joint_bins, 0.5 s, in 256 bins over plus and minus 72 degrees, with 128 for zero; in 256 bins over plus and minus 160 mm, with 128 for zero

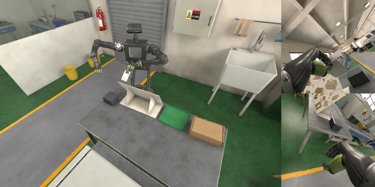R joints 52 100 -55 116 108 -50 -23, 380 -395 907, 0 1 -100, 81 58 1, 26, tips 15 26 124, 21 67 126, 4 67 125, -12 68 121, -27 70 109. L joints 96 32 -113 134 -23 -85 110, 478 -5 1023, 82 -33 -47, -44 17 -88, 0, tips 16 -42 123, 24 -51 125, 7 -52 124, -10 -43 56, -22 -42 51. Torso joints 339. Base. Camera 1616 390 1825, -71 -16 -69, -19 98 -3

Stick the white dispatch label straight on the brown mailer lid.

128 127 127 125 130 128 124 70 128 128 128 128 128 128 128 128 128 128 128 128 128 128 128 128 125 129 126 129 128 127 0 128 128 128 128 128 128 128 128 128 128 128 128 128 128 128 128 95 189 127
